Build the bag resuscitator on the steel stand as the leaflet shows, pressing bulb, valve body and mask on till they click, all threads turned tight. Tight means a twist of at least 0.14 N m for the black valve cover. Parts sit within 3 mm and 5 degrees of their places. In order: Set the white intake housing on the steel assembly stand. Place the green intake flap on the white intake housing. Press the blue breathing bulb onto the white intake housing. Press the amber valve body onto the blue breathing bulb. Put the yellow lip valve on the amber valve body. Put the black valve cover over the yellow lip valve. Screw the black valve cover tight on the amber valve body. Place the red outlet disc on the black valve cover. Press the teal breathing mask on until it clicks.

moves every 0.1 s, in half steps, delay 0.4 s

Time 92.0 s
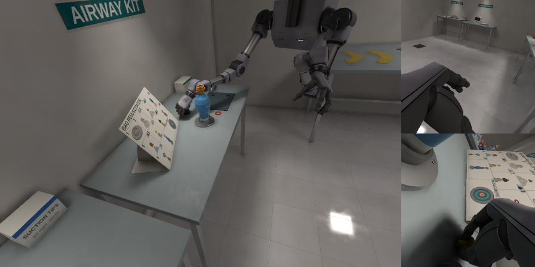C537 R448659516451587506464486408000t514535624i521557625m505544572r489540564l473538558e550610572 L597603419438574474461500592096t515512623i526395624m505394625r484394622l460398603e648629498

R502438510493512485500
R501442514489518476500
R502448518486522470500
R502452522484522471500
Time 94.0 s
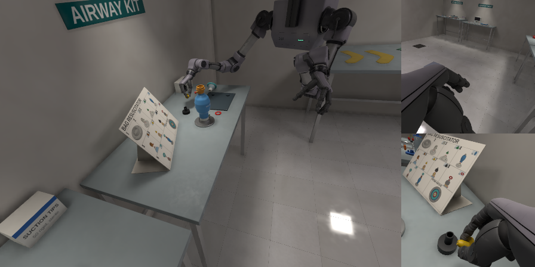C537 R461638547508591460411488455001t515534625i521557626m505544567r488541559l473538554e549616614 L597603419438574474461500592096t515512623i526395624m505394625r484394622l460398603e648629498

R508554521469522490500
R508552519472520491500
R506532511482512493500
R501512504493506497500
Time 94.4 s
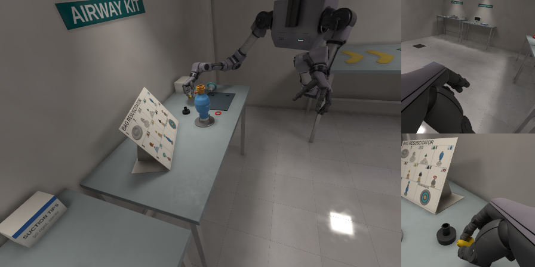C537 R464644554510580441404491472001t515534625i521557626m505544567r488541559l473538554e554617628 L597603419438574474461500592096t515512623i526395624m505394625r484394622l460398603e648629498

hold
hold
R502508500
R502516500
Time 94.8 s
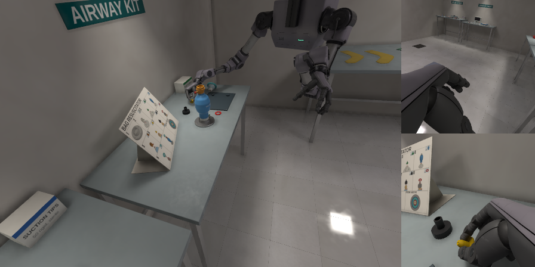C537 R465653557506567426401494487001t514534624i521557626m505544567r488541559l473538554e560619633 L597603419438574474461500592096t515512623i526395624m505394625r484394622l460398603e648629498

R500522500
R500518500
R500512500
hold
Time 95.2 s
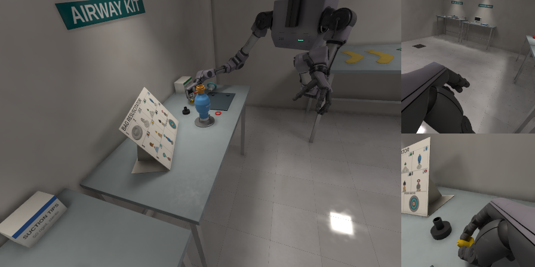C537 R465654557505567426401494487001t514534624i521557626m505544567r488541559l473538554e561619632 L597603419438574474461500592096t515512623i526395624m505394625r484394622l460398603e648629498

hold
hold
hold
Rt501504499i500496499
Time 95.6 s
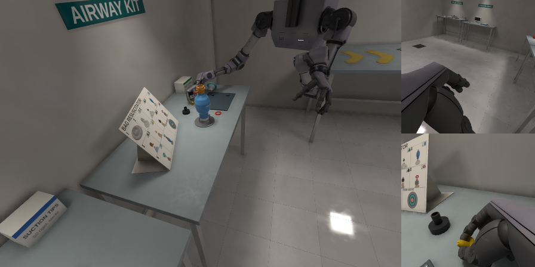C537 R465657557505567426401494487001t514534624i521557626m505544567r488541559l473538554e561620631 L597603419438574474461500592096t515512623i526395624m505394625r484394622l460398603e648629498

Rt500501500i500499500
Rt500499500i500501500
hold
Rt500499500
Rt500499500i500501500
Rt500497500i500503500
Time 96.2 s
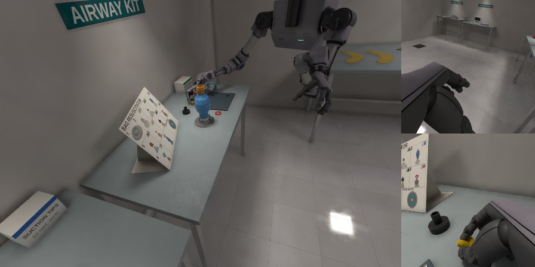C537 R465657557505567426401494487002t514534624i521558626m505544567r488541559l473538554e561620631 L597603419438574474461500592096t515512623i526395624m505394625r484394622l460398603e648629498

Rt501494500i501507500m500500502r500500502l500500502
Rt501491500i501509500m500500505r500499504l500499503
Rt501490500i501511500m500500506r500499505l500499504
Rr500499504
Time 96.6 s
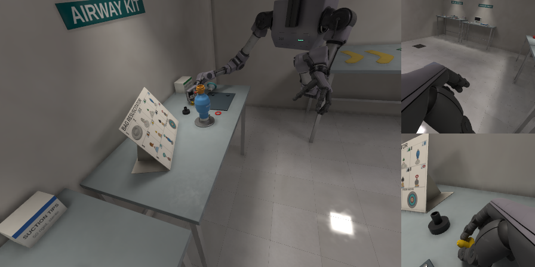C537 R465657557505567426401494487004t514533625i521559626m505544567r488541559l473538554e561620631 L597603419438574474461500592096t515512623i526395624m505394625r484394622l460398603e648629498

Rm500500503l500500502
Rr500500502
Rl500500501
hold
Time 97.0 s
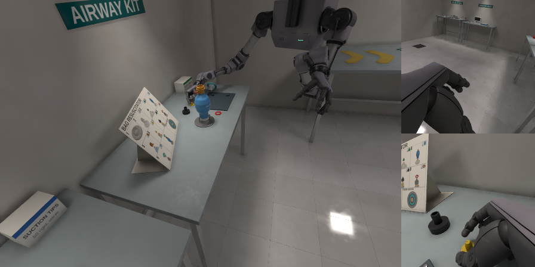C537 R465657557505567426401494487017t515524625i522568626m505544571r489540563l473538557e561620631 L597603419438574474461500592096t515512623i526395624m505394625r484394622l460398603e648629498

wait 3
R500500500505512493500
R500502502507524484500
R500502500509528482500
R500502502511530482500
